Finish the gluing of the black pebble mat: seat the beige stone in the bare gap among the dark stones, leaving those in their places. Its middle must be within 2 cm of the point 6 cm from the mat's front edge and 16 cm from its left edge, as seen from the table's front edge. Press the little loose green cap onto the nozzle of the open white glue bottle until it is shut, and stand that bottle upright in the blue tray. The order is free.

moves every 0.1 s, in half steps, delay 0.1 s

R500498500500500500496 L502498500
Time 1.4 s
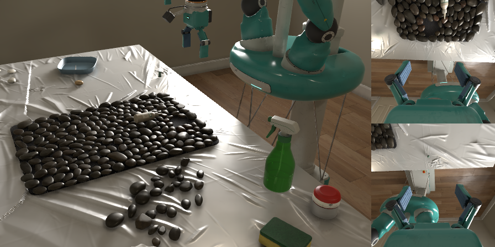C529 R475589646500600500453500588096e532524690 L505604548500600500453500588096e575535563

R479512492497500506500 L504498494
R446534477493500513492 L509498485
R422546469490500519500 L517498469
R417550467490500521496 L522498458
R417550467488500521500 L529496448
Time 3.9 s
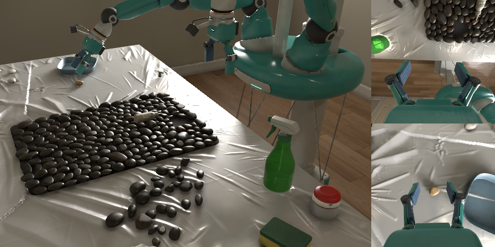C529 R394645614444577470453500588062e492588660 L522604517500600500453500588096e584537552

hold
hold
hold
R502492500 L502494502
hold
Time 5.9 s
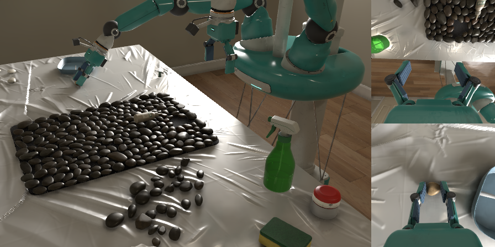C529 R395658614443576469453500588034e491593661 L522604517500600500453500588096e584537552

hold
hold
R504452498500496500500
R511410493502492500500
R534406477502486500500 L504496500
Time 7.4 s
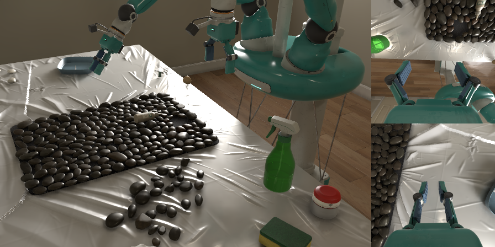C529 R417639597450578461438499578025e498565660 L522604517500600500453500588096e584537552

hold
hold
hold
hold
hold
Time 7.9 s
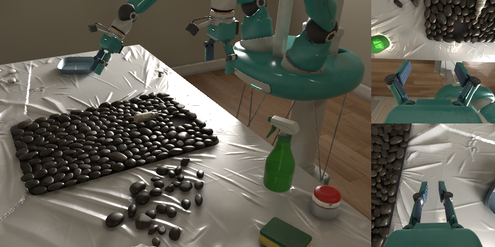C529 R417639598450578461438499578025e498565660 L522604517500600500453500588096e584537552

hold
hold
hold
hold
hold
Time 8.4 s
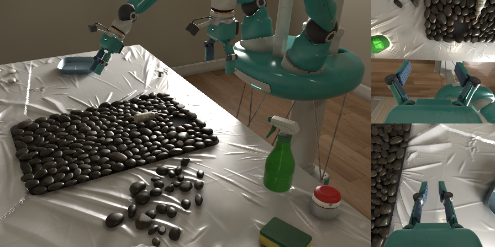C529 R417639598450578461438500578025e498565660 L522604517500600500453500588096e584537552

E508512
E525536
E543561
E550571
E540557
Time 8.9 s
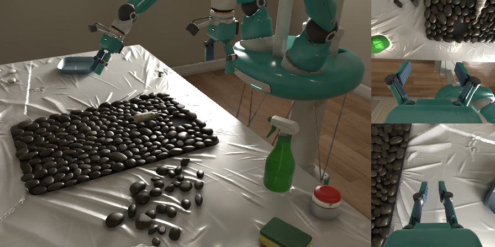C529 R417639598450578461438500578025e498565660 L522604517500600500453500588096e584537552

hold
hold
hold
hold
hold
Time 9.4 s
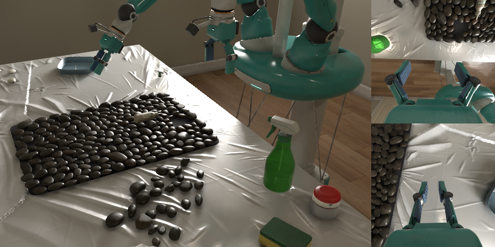C529 R417639598450578461438500578025e498565660 L522604517500600500453500588096e584537552

hold
R506496506500500500506 L506498502
R533490534507500492500 L533506508501502496500
R563486566513498485512 L562514516502506492500
R577482581516498482500 L578516519502508492500
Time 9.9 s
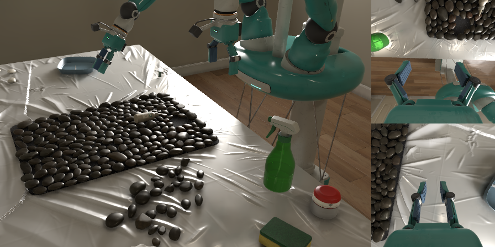C529 R421638602454581464438499578034e499562662 L526605518502600501454500589096e586536552

R578482584517498480507 L578518519502506492500
R579484582517498478500 L574520517505506491500
R579486582517498478507 L574518519505508491500
R578486584517498480500 L576518518503506490500
R578486586517498480507 L576518518503506490500
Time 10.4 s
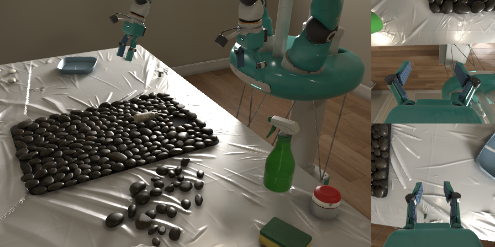C529 R444634627471593477436499577050e509542679 L549612524511599504461501592096e601528555

R576488583517498478500 L574518517503506490500
R576490583517498478507 L574518517503508490500
R576492585517498478500 L576518518503508490500
R575494587517498480500 L576518520503506490500
R575496587517498480500 L574518519503506490500
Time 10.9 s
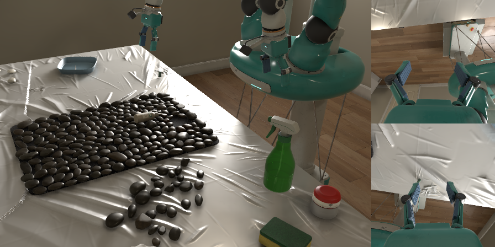C529 R462632648487599490435499576062e516534688 L568617528519598505467501594096e610525558

R575496587516498482500 L574520517503506490500
R573498586516498484500 L574520517503506490500
R573500586514498483500 L574518517502506492500
R573502588514498483500 L574518517503508490500
R572504590514500483500 L574518517503508490500
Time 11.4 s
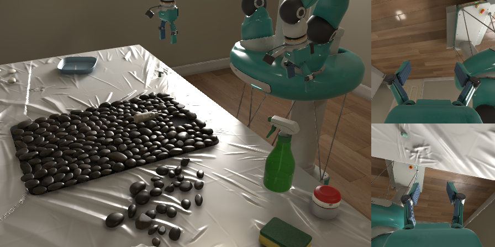C529 R482632671502600503433499574062e526528699 L588623533526596507472501596096e619523561

R573504588514500483500 L568516518503506490500
R571504588516498484500 L558514514502506492500
R570504590516498484500 L539508508502504494500
R569506587514498481500 L522504505
R562504581514498483500 L510500503
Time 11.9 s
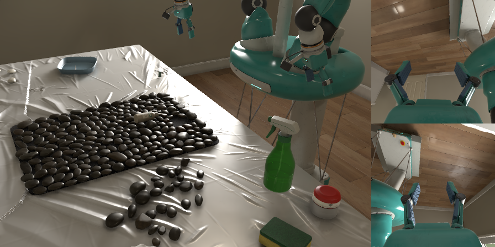C529 R503634698518597517432500574062e537525708 L603628537533594508477500597096e624522564

R555502570513498485500
R539502548509500490500
R522500528
R510498514
hold
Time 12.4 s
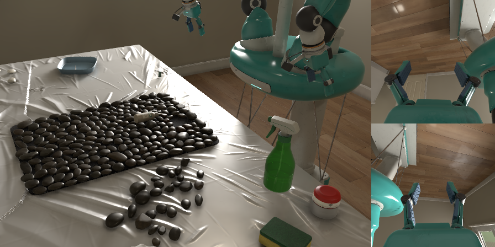C529 R512635709524594523432500573062e540524711 L604628537533594508477500597096e624522564

hold
hold
hold
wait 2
R500500500 L500500500
hold
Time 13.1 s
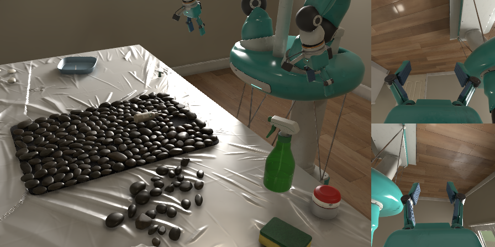C529 R512635709524594523432500573062e540524711 L604628537533594508477500597096e624522564

L500498500
R500498500
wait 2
R500506500e498508499 L500506500e500508500
R500520500e498522499 L500520500e500522500
R500534500e498536499 L500534500e500536500
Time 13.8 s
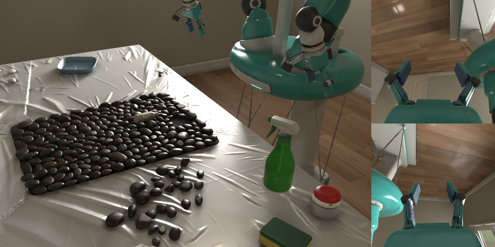C529 R512637709524594523432500573062e540526711 L603629537533594508477500597096e624524564

R500544500e496544501 L500544500e497544497
R500550500e492546499 L502550501e496546492
R500546500e492544499 L502548501e496544494
R502540501e498542499 L500540500e499540497
R502536501e500540500 L500536500e500540500
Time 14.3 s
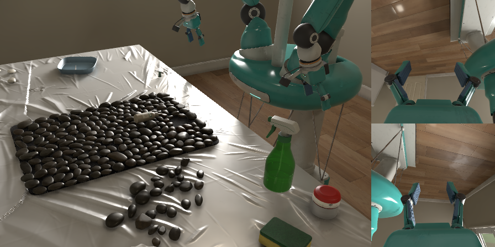C529 R512650709525594523432500573062e538538711 L604642537533594508477500597096e623536563

R499534502e500540500 L500534500e501540503
R499536502e500540500 L500536500e502540501
R500538500e498540499 L500538500e500540500
R501536498e500540500 L502536501e500540500
R500532500e504538499 L502532501e503538503
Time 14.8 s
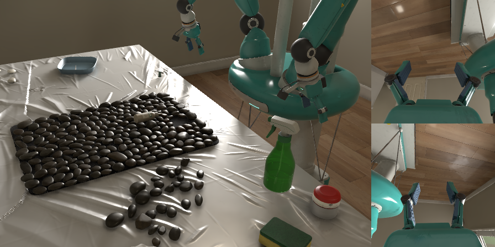C529 R512661709524594523432500573062e538549711 L603653537533594508477500597096e623547563

R502524501e511534499 L500522500e506536508
Re508520501 L500510500e504520506
hold
hold
hold
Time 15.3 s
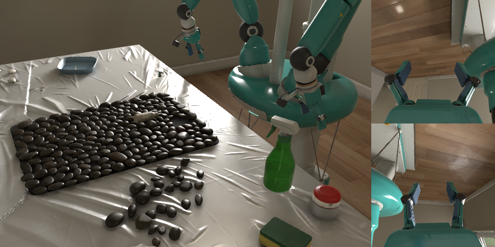C529 R512665709524594523432500573062e540554711 L604657537533594508477500597096e624552564

hold
R499540489488494492500
R498582479475488486500 L500498500
R496600472469488486500
R500598468468488490500
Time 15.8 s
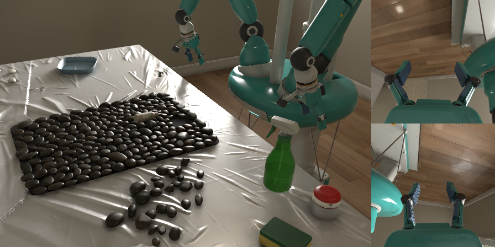C529 R512677706530594513429513569062e526562713 L603657537533594508477500597096e624551564

R503596465470488495500
R501594463470488497500
R503594459471488499500
R503592457472488504500
R506590456473488506500
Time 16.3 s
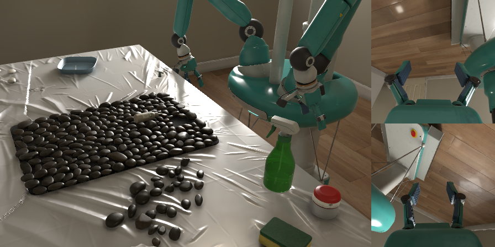C529 R512704696535593490423535553062e506583716 L604657537533594508477500597096e624551564

R506590454475488507500
R510588449477488507500
R511586445478486510500
R512584443481486513500
R516582442483484513500
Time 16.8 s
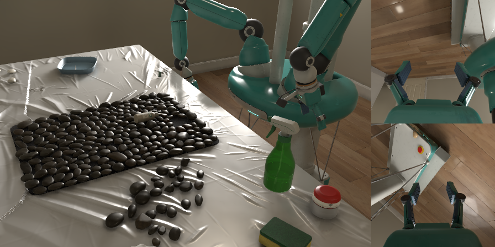C529 R514727683532591475416540536062e496604716 L604657537533594508477500597096e624551564

R519578441483484513500
R522576438482482515500
R525574436486480517500
R529572436490480518500
R535570438492478518500
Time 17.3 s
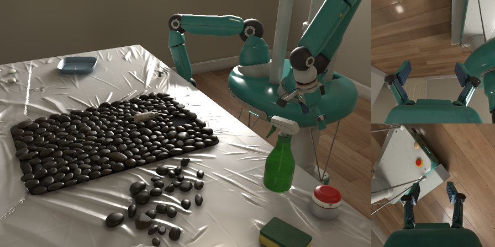C529 R521752665525591466406531513062e490635706 L604657537533594508477500597096e624551564

R540568435490476518500
R544566436492474518500
R549562438493472521500
R553556439495470522500
R556550444498470520500
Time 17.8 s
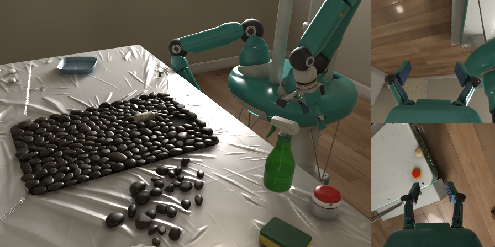C529 R531769649519592464402516490062e492654692 L603657537533594508477500597096e624551564

R553542454498470520500
R545534464498472518500
R533522477499484510500
R519510487
R508502496
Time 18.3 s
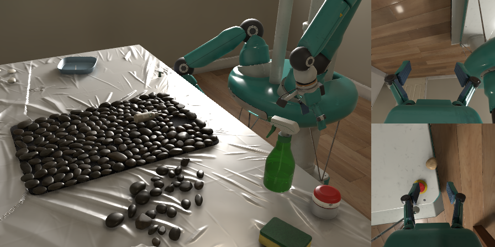C529 R545781637513593467406500465062e499669675 L604657537533594508477500597096e624551564

R503500499500500500500
R500498500
hold
hold
hold
R505508483500500500496
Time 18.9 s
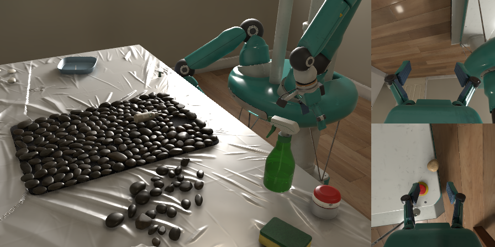C529 R545781636512593467406500465062e499669675 L604657537533594508477500597096e624551564

R510520468500500500492
R515524461
R514522463
R512520470
R508518475
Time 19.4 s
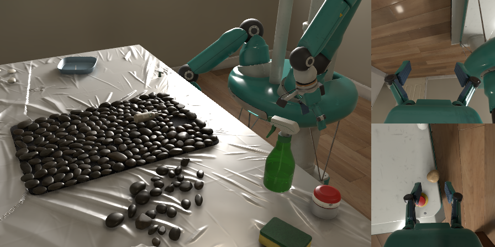C529 R548787628513593467406500465054e504673663 L604657537533594508477500597096e624551564

R506518481
R505514485
R502506492
R501500498
hold
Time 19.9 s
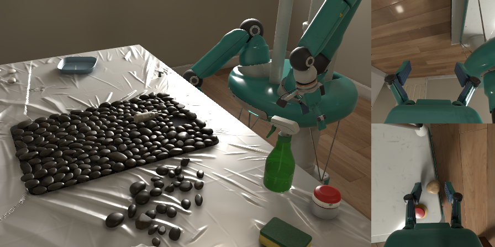C529 R549791624513593467406500465054e507675659 L604657537533594508477500597096e624551564

R502498501499502502477
hold
R500498500500500500500
hold
hold
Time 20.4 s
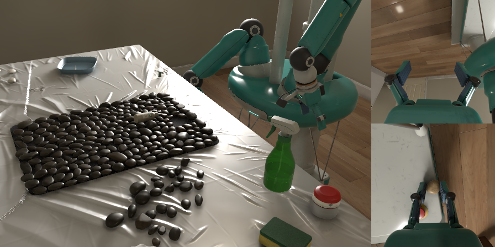C529 R549791624512593466406500466033e507675659 L604657537533594508477500597096e624551564

R500498500
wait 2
R498484514
R495470528
R487458542499504496500
R475452553501510492500
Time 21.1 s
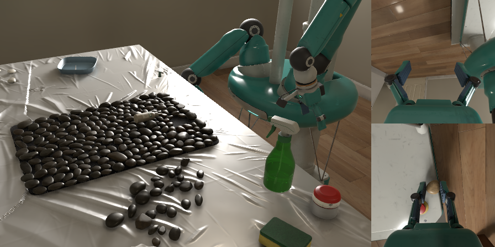C529 R549787628512593466406500466033e503672666 L604657537533594508477500597096e624551564

R456450564502518488500
R444448570501526484500
R439446571502528482500
R440442569504528482500
R443436566506526481500
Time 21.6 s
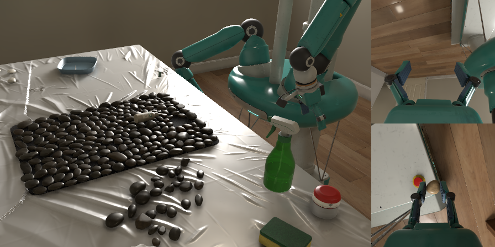C529 R535773646517592464402513487033e492657692 L604657537533594508477500597096e624552564

R448430565506524481500
R456422564507522479500
R465418562509520478500
R476414562509516478500
R485410560510512476500
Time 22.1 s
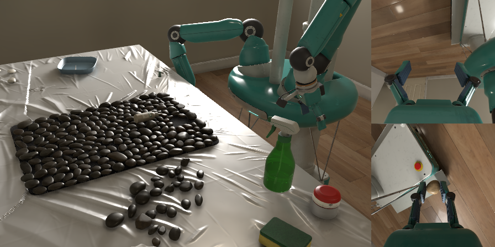C529 R523752664527590466406532510033e490631708 L604657537533594508477500597096e624552564

R490406558509508478500
R491404556508504482500
R489404553510502488500
R486404550512500495500
R481402546513498504500
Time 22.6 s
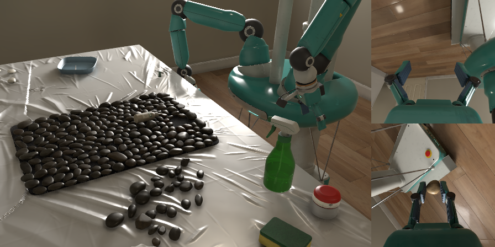C529 R520729678538588471412544518033e495609715 L603657537533594508477500597096e624552564

R475402545513498511500
R471402539513498519500
R467400531513496525500
R465398523513496531500
R465396512512496533500
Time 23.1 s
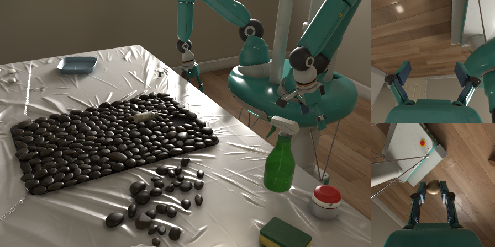C529 R513702690526595483407529522033e511578716 L603657537534594508477500597096e624552564

R462394500510496535500
R461394490507496532500
R465396478504498527500
R468400469502500521500
R473404452496500513500
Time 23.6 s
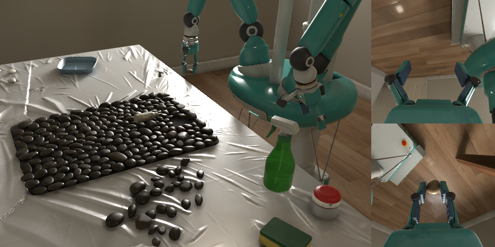C529 R503671689495600492402497521033e544552711 L604657537534594508477500597096e624552564

R480408437490498505500
R488414425485496500500
R493422416480494496500
R498430409478492495500
R502436402478492495500
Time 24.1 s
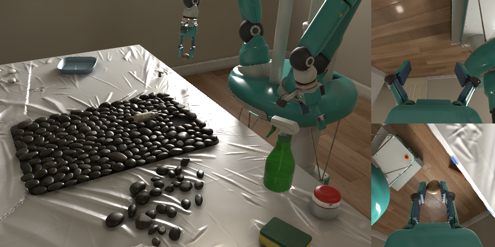C529 R500648671493598481402497520033e555549711 L604657537533594508477500597096e624551564

R503442398478492495500
R503450394480492496500
R501462391482494496500
R499472386485498500500
R495482385487500502500
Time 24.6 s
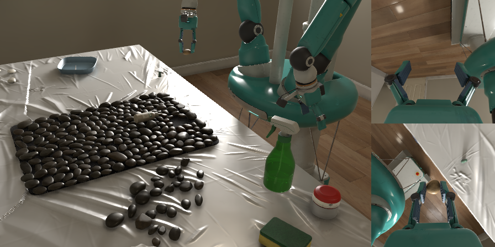C529 R501637647498594467401503515033e551549708 L604657537533594507477500597096e624551564

R495490383489500503500
R495498383491502503500
R495502383492502504500
R495504385492502504500
R495504385492502504500
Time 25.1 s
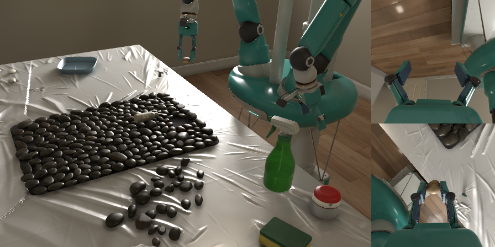C529 R499635613494592460401501516033e538551688 L604657537533594507477500597096e624551564

R495502383491502503500
R498500382491502503500
R497498384492500504500
R497496384493498502500
R497496384
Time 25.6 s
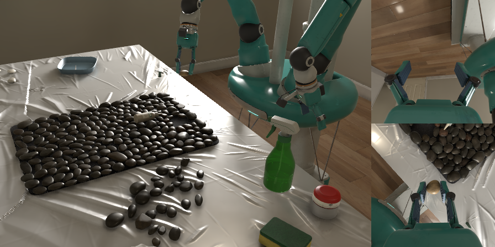C529 R498636583491589456402500518033e531556666 L604657537533594507477500597096e624551564

R497500384495500503500
R497506386495500503500
R496512387496498501500
R496520394496498501500
R497528405
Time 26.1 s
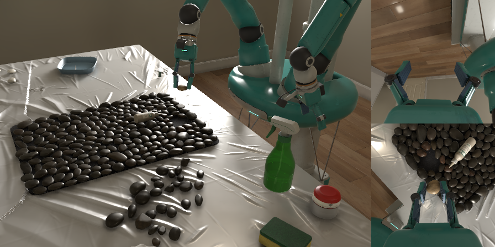C529 R496638554492588453402500518033e529570642 L604657537533594507477500597096e624551564

R499530424
R501526444
R502514467
hold
hold
